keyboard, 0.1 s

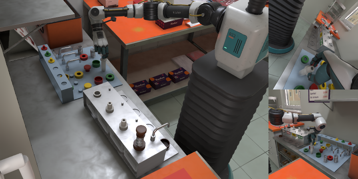R -117 904 1300, 0 100 0, 35 0 -94, 29, tips 15 25 124, 24 69 125, 6 69 125, -10 40 66, -21 40 59. Base. Camera 1834, 5 67 74, 100 -7 0

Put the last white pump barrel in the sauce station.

> f3 x28
